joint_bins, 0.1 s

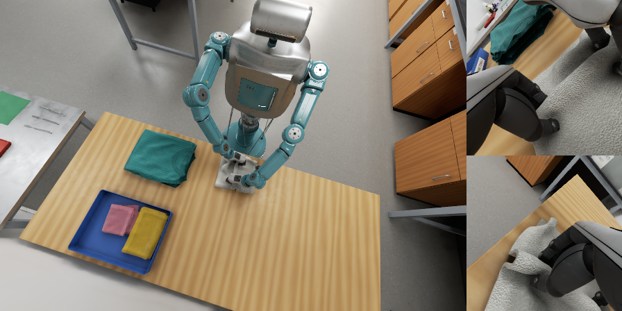R joints 95 4 -142 76 -2 19 85, 440 17 820, 0 1 -100, -7 100 1, 9, tips 14 32 124, 20 56 125, 4 56 125. L joints 72 3 -93 28 123 -53 -79, 565 27 821, 0 -2 -100, -8 100 -2, 10, tips 15 -31 124, 22 -56 126, 4 -56 125. Torso joints 346. Base. Camera 830 26 1887, -37 -4 -93, -30 95 7

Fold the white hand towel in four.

128 128 128 128 128 128 128 0 128 128 128 128 128 128 128 128 128 128 128 128 128 128 128 128 0 128 128 128 128 128 128 128 128 128 128 128 128 128
